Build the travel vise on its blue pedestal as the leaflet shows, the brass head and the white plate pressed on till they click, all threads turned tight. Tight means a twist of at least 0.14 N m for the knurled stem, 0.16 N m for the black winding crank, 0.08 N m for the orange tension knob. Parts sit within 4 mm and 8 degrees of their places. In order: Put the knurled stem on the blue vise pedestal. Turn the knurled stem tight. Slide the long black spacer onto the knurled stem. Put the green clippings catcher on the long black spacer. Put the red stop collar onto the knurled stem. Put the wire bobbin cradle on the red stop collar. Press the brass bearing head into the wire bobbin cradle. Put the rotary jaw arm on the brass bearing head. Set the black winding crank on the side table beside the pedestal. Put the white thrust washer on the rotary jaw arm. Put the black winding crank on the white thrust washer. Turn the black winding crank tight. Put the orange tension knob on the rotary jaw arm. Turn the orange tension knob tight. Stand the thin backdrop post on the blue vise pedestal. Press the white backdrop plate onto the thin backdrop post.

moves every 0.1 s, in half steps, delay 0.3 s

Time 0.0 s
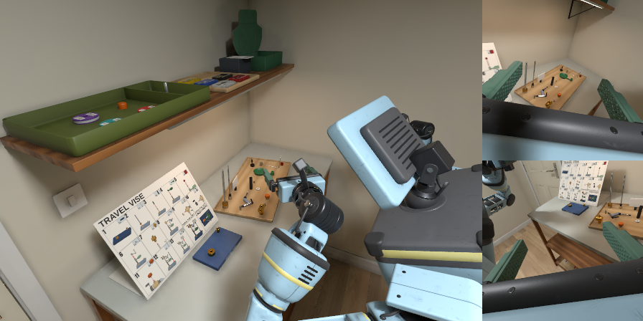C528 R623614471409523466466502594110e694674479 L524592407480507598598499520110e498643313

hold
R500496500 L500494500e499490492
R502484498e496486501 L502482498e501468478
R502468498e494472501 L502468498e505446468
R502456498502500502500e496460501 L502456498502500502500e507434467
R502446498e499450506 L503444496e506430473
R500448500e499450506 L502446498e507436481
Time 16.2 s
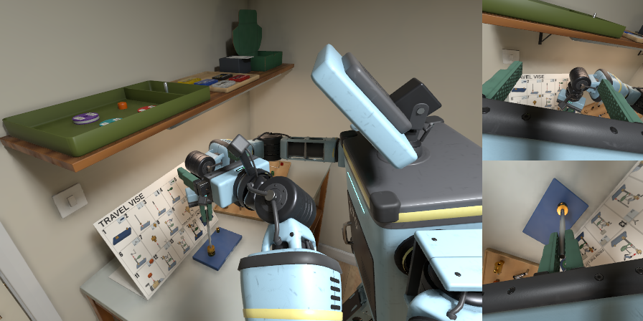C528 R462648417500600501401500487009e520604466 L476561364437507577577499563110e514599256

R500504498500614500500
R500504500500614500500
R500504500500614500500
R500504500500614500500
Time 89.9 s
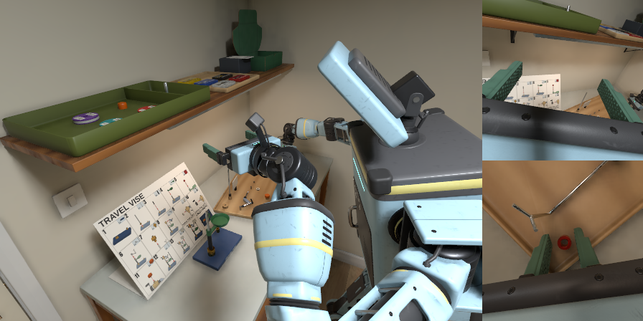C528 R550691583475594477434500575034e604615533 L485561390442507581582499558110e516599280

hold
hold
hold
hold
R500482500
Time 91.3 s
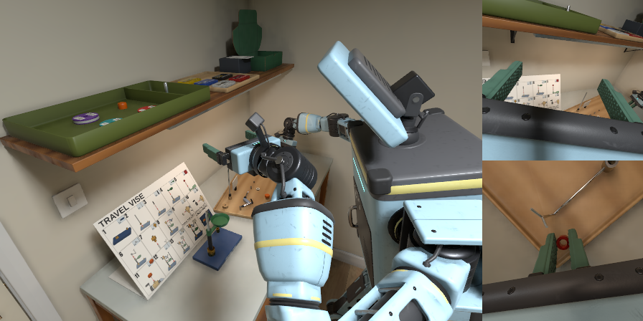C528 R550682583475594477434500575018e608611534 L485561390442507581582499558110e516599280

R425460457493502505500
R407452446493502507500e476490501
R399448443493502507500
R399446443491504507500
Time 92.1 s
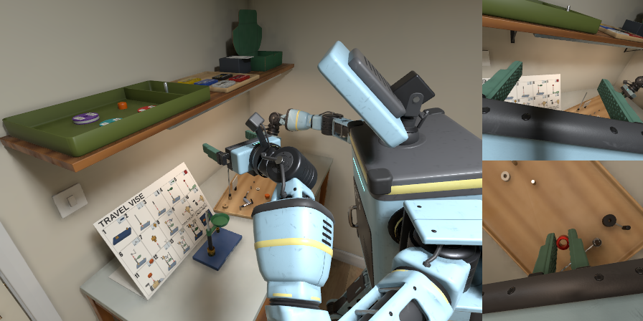C528 R518665565467590470437502577018e597609533 L485561390442507581582499558110e516599280

R405456432500504500500
R407462428503504496500
R412468423507504493500
R415472417510504489500
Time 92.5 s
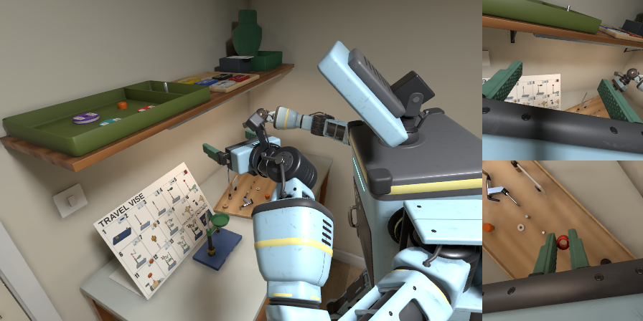C528 R497655551464588469439503579018e584609530 L485561390442507581582499558110e516599280

R419476414514506486500
R426482411517506480500
R433486405522506477500
R439490402524506475500
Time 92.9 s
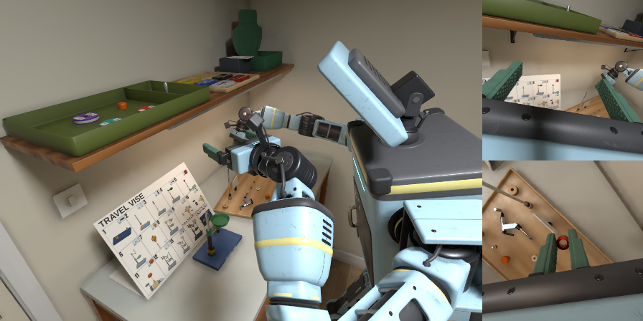C528 R478649533471593477442502581018e567606523 L485561390442507581582499558110e516599280

R446490395521506479500
R455488392517506482500
R464486388512504488500
R472486383507502493500
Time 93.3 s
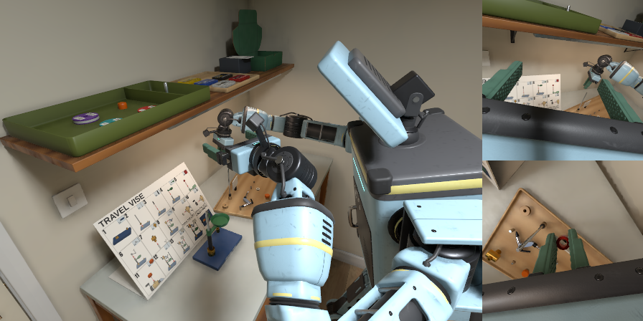C528 R464646511487599493446498584018e548601507 L485561390442507581582499558110e516599280

R483484378502502498500
R489482377497502504500
R498480374491502509500
R506480372486502512500
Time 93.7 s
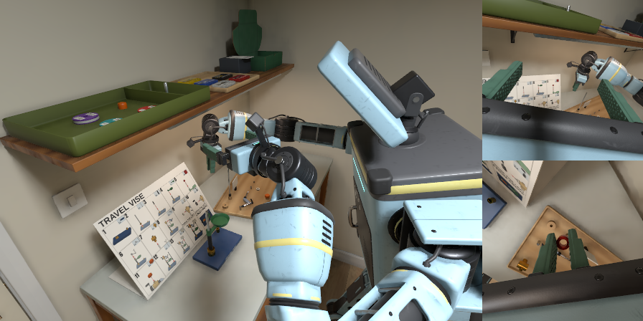C528 R458643485493600500448496585018e538598493 L485561390442507581582499558110e516599280

R512480376486500516500
R514480377486500516500
R513480383486500516500
R510480390486500514500
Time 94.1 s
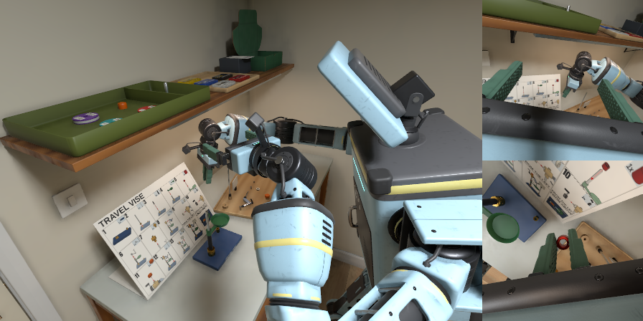C528 R458638457483598493449498586018e537599491 L485561390442507581582499558110e516599280

R508484414488500510500
R507490440491500509500
R504496470
hold
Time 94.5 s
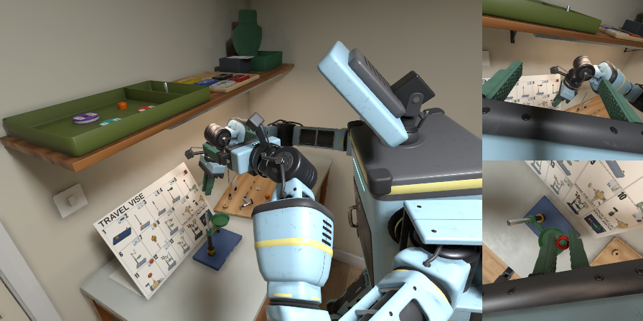C528 R460634434473595484450500587018e535601488 L485561390442507581582499558110e516599280

hold
hold
hold
R499502482
R499502464
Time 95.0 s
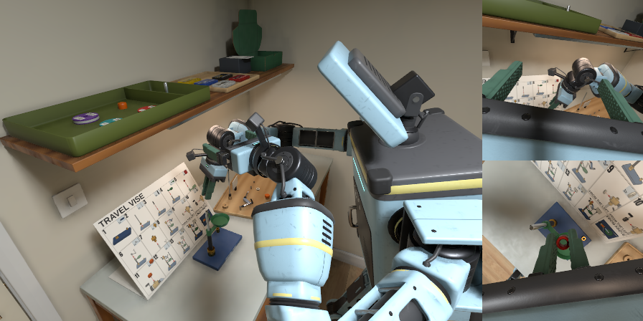C528 R461633430471594482450501586018e535602487 L485561390442507581582499558110e516599280

R499502451502500500500
R499502449
R500502456
R499502467
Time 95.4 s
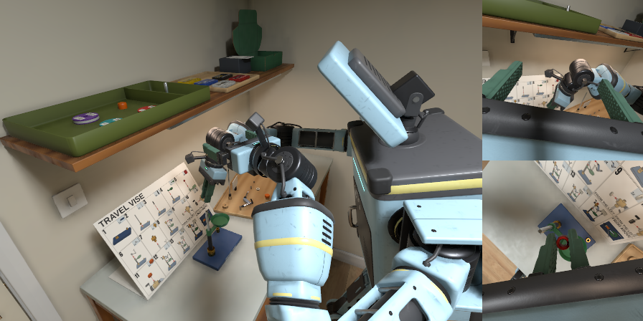C528 R461634424471594482450501586018e533601483 L485561390442507581582499558110e516599280

R499504482500500502500
R501508494
R500512500
R500516500
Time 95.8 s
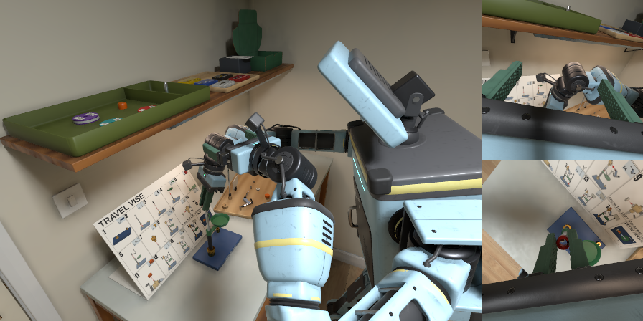C528 R460634416471594483450500587018e531601477 L485561390442507581582499558110e516599280

R500518498
R500516500
R500510500
hold
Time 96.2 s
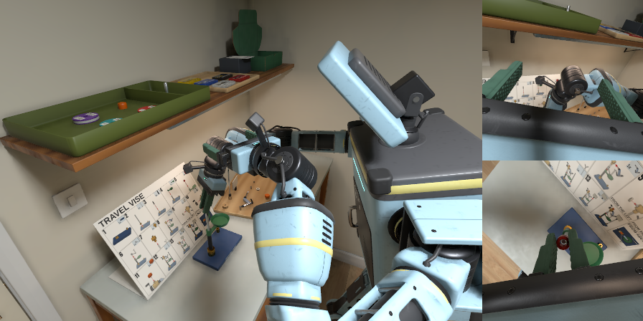C528 R460638416470594483450500586018e531603478 L485561390442507581582499558110e516599280

hold
hold
R498528500500500500500
R498560500
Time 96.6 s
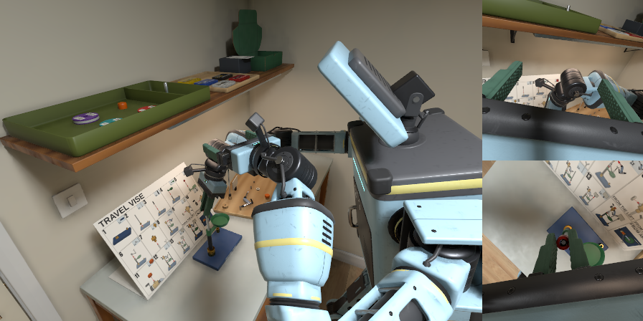C528 R461639416471594483450500586018e531604478 L485561390442507581582499558110e516599280

R498576500
R498568500
R500554498
R500538498
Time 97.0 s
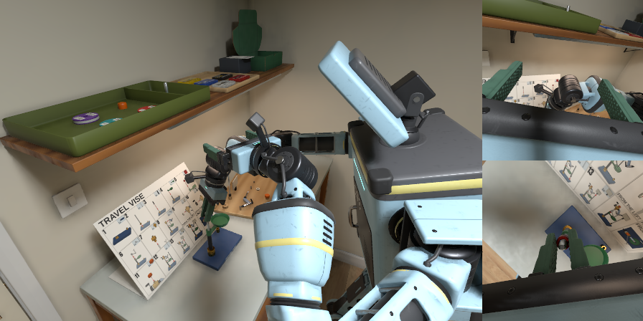C528 R461649416471594483450500586018e532609478 L485561390442507581582499558110e516599280

R498518500
hold
hold
R500502498
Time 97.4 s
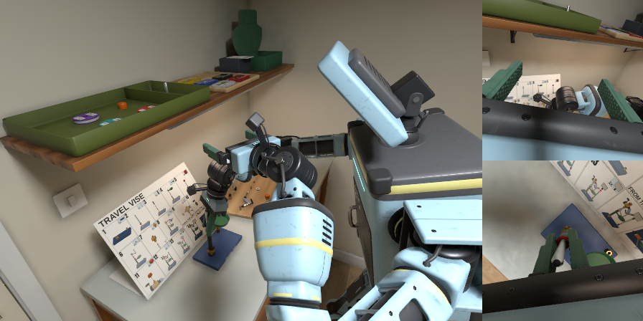C528 R461658416471594483450500586018e533613478 L485561390442507581582499558110e516599280

R500504498
hold
hold
R498502500500500500516
hold
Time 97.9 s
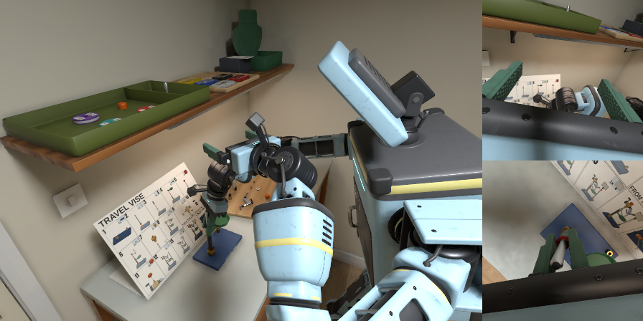C528 R461658416471594483450500586018e533613478 L485561390442507581582499558110e516599280

R500502500
hold
R502494502
R509468505
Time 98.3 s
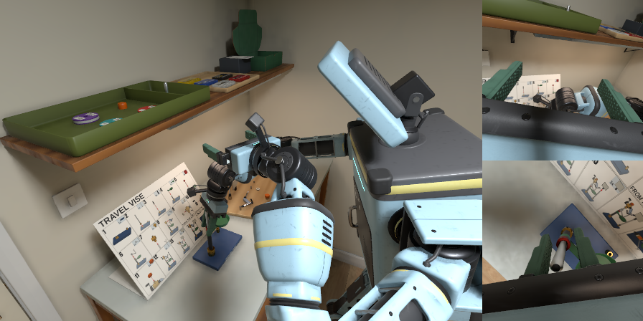C528 R460659416471594483450500586034e533614478 L485561390442507581582499558110e516599280

R522446515
R547460537494500501500
R571490557485498504500
R583516571481498503500
